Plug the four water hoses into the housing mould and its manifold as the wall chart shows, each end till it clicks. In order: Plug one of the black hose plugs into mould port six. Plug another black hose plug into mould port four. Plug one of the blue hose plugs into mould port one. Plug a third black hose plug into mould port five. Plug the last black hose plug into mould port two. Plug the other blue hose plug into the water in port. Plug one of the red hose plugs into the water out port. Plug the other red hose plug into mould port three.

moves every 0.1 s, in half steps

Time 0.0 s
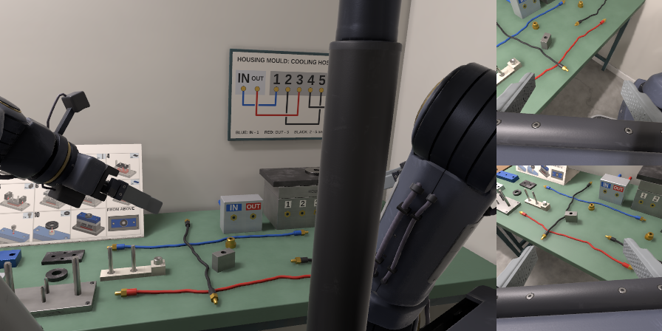C515 R565555428436549559567497574110e554513334 L458555396555556561576497435110e449510286

hold
B502497498
B506491492
B511481485
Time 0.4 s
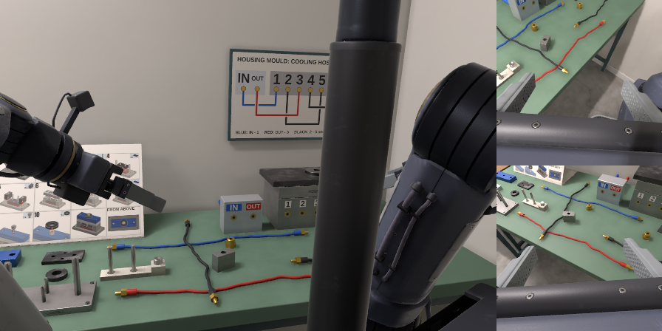C515 R567554430437549561568497573110e554513335 L460555399556556561575497433110e449510288

R503502505 B517472478
B522464471
L502500504 B526456464
B528451461
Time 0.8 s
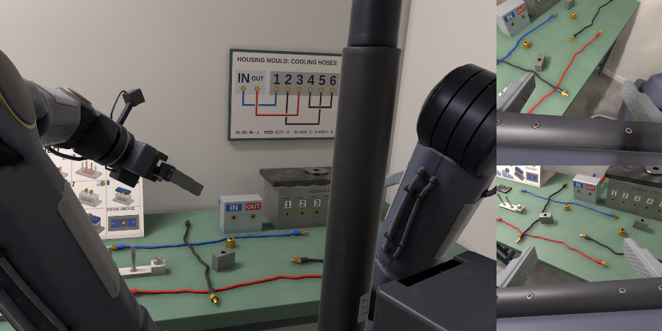C515 R584554443443549566575497566110e561513349 L475555423562556555568497427110e452510311

B531445457
B532443455
B533443454
B532444455
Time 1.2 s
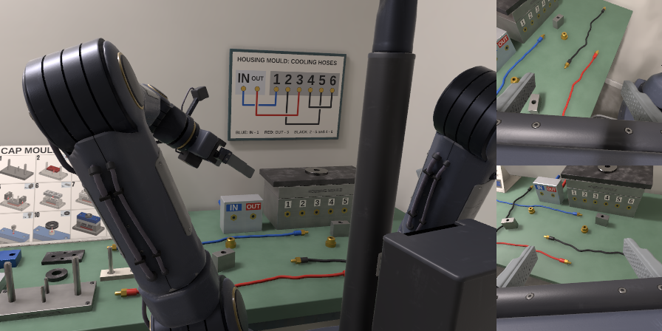C515 R611555460453549573583497555110e575513368 L500555454569556546557497418110e462510346

B531447457
B528452462
B525458466
B520466472
